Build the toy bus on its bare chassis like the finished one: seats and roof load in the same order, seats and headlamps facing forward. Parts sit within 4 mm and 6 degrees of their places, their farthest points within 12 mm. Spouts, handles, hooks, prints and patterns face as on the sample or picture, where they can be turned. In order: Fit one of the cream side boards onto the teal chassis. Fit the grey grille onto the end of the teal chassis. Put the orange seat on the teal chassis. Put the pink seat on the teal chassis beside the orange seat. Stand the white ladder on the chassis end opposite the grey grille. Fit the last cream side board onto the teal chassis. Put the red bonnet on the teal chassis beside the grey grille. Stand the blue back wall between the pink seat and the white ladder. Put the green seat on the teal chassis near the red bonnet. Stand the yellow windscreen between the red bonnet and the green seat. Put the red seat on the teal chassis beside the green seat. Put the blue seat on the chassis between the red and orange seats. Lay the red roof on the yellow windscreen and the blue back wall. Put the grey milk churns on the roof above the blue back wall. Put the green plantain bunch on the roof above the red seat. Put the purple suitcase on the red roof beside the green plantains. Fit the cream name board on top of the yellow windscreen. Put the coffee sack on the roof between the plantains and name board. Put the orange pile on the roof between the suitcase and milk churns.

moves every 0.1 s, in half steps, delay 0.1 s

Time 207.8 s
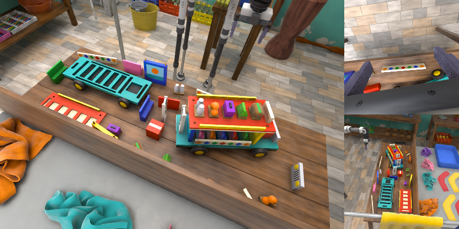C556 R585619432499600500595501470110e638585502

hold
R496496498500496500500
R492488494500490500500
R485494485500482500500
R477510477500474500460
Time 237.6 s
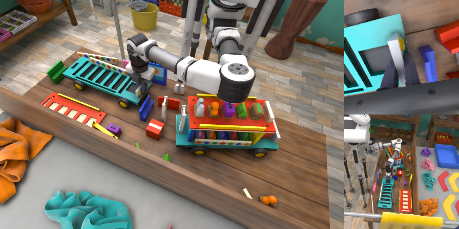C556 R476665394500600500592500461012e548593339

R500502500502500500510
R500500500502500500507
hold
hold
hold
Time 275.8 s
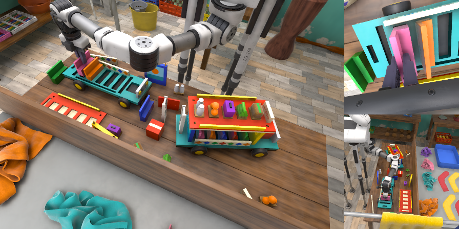C556 R407654424499600500592501461008e483601374

R498510500
R500508500
R500508500
R500508500
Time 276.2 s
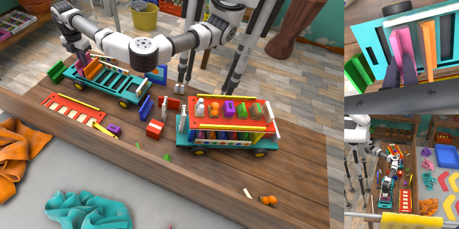C556 R407656424499600500592501461008e483602375

R500510500
R500512500
R500514500
R500514502
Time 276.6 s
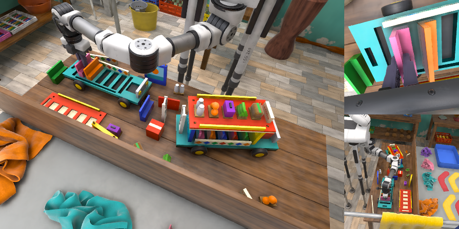C556 R406658424499600500592501461008e483603375

R500516502
hold
R502508500
hold
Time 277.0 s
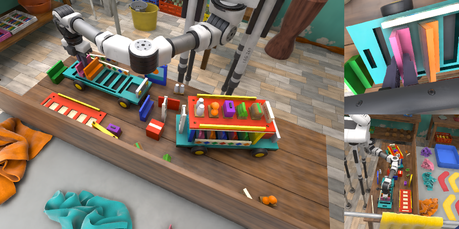C556 R406660424499600500592501461008e483604375

hold
R500502502500500500510
R500500502500500500507
hold
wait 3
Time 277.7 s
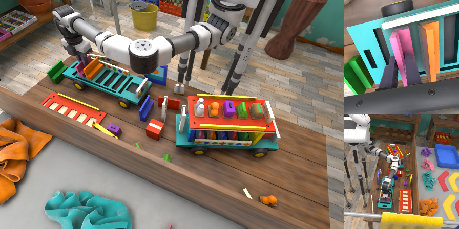C556 R406660425499600500592501461015e483604375

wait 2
R502482498
R504462498
R508442494500496500500
R512434490500490500500e510472490
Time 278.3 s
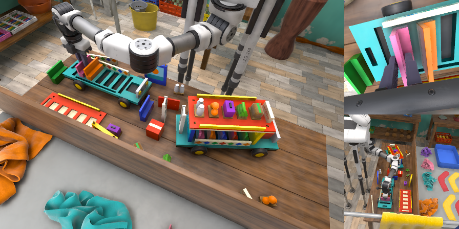C556 R407656424499600500592501461015e483602374

R525442483500482500500e517478481
R537460479500476500540
R547478470500470500540
R553488466502464498540
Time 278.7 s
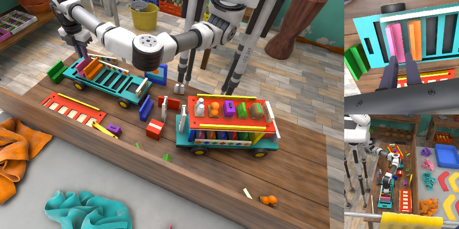C556 R412645421499600500596501472015e487597370

R557494464502462498540
R557498464500462500536
R557498466500462500500
R557496466500462498500
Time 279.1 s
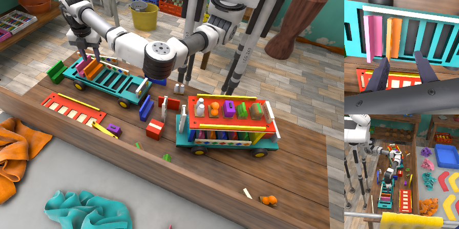C556 R423643414499600501600501498053e497596360

R557496464500462498500
R557498464500462500500
R557498464500462500500
R557498464500462498500
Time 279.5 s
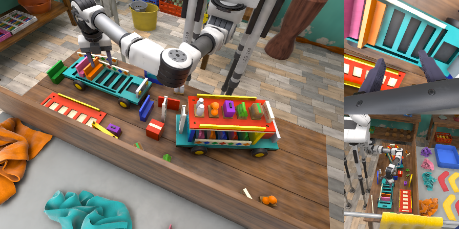C556 R436642406499600500597501526060e508595352

R557498464500462498500
R557498464500462500500e561506470
R557496464502462500500e561506474
R557496464502462500500
